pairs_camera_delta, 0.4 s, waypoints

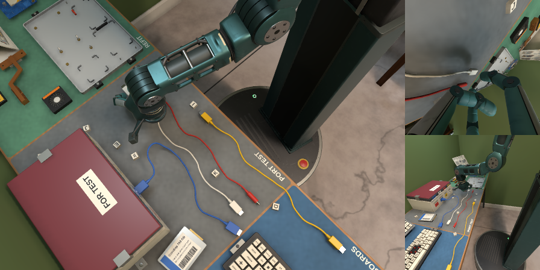R -186 -107 846, -47 -27 84, -48 -72 -50, 38, tips 0 30 106, 22 13 152, -23 13 152. Base. Camera 1594, -3 -34 -94

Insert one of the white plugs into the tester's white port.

position x=-7 y=+0 z=+27 rotation rx=+0.0 ry=-0.2 rz=-0.2 index index_x=+0 index_y=+0 index_z=+0 middle middle_x=+0 middle_y=+0 middle_z=+0 | base forward=+0 left=+0 turn_left=+0.0
